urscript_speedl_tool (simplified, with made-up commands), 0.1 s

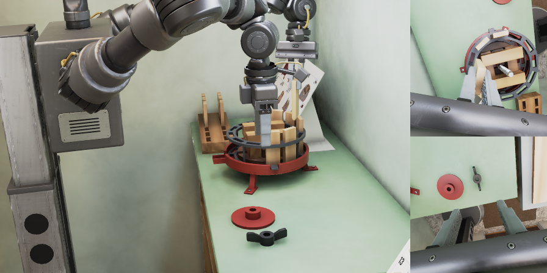R 102 405 1118, 0 100 0, 9 0 -100, 60. L 230 397 1490, -9 97 -22, -93 -1 36, 11. Base. Camera 676, -2 34 94, 100 6 0

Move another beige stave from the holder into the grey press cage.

right: speedl(in_tool([0.000, 0.000, 0.000, 0.00, 0.00, 0.00]), a=5)
right: rq_move(116)
left: speedl(in_tool([-0.022, -0.014, 0.114, -0.06, 0.07, 0.09]), a=5)
left: rq_move(255)
set_base([0.000, 0.000, 0.00])
